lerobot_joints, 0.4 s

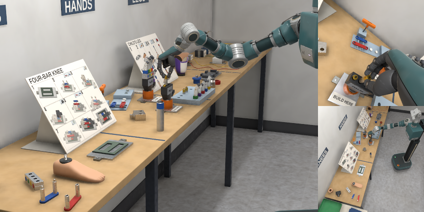R joints 57 27 -38 84 21 -95 51, 681 -189 945, 0 1 -100, 90 -43 0, 5, tips 15 37 124, 24 57 125, 7 57 125, -10 43 56, -22 42 51. Torso joints 666. Base. Camera 881 2037 1408, -7 -96 -26, -100 7 0
{"j1.pos": 56.5, "j2.pos": 26.7, "j3.pos": -38.1, "j4.pos": 84.2, "j5.pos": 21.2, "j6.pos": -94.7, "j7.pos": 50.8, "grip.pos": 6, "thumb_x.pos": 15.1, "thumb_y.pos": 36.5, "thumb_z.pos": 124.0, "index_x.pos": 23.7, "index_y.pos": 57.3, "index_z.pos": 125.5, "middle_x.pos": 6.5, "middle_y.pos": 56.5, "middle_z.pos": 125.1, "ring_x.pos": -10.0, "ring_y.pos": 42.5, "ring_z.pos": 55.7, "little_x.pos": -21.8, "little_y.pos": 41.9, "little_z.pos": 51.2, "t1.pos": 665.6, "forward.pos": 0.0, "left.pos": 0.0, "turn_left.pos": 0.0}

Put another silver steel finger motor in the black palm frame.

{"j1.pos": 55.3, "j2.pos": 26.9, "j3.pos": -38.2, "j4.pos": 84.6, "j5.pos": 20.6, "j6.pos": -93.5, "j7.pos": 51.3, "grip.pos": 0, "thumb_x.pos": 16.1, "thumb_y.pos": 48.1, "thumb_z.pos": 120.1, "index_x.pos": 22.4, "index_y.pos": 50.5, "index_z.pos": 122.8, "middle_x.pos": 6.1, "middle_y.pos": 50.8, "middle_z.pos": 122.6, "ring_x.pos": -10.5, "ring_y.pos": 42.1, "ring_z.pos": 56.2, "little_x.pos": -21.3, "little_y.pos": 41.5, "little_z.pos": 51.8, "t1.pos": 665.6, "forward.pos": 0.3, "left.pos": -0.1, "turn_left.pos": 0.0}
